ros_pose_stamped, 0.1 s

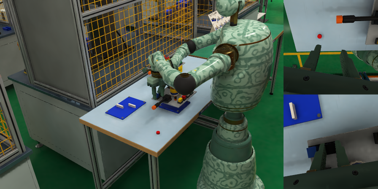R 445 105 113, 42 -10 -90, -23 -97 0, 21. L 368 330 211, 0 0 -100, -48 -88 0, 43. Base. Camera -151 1610 990, 38 -79 -49, -91 -40 -7
right_pose: {position: {x: 0.4447, y: 0.1052, z: 0.1131}, orientation: {x: 0.969, y: -0.114, z: 0.218, w: 0.027}}
right_gripper: {position: 0.0208}
left_pose: {position: {x: 0.3679, y: 0.3302, z: 0.2106}, orientation: {x: -0.969, y: 0.245, z: -0.001, w: 0.000}}
left_gripper: {position: 0.0431}
base: {forward: 0.0000, left: 0.0000, turn_left: 0.000}

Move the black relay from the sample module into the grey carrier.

right_pose: {position: {x: 0.4460, y: 0.1044, z: 0.1047}, orientation: {x: 0.969, y: -0.115, z: 0.218, w: 0.026}}
right_gripper: {position: 0.0000}
left_pose: {position: {x: 0.3688, y: 0.3302, z: 0.2104}, orientation: {x: -0.969, y: 0.245, z: -0.001, w: 0.000}}
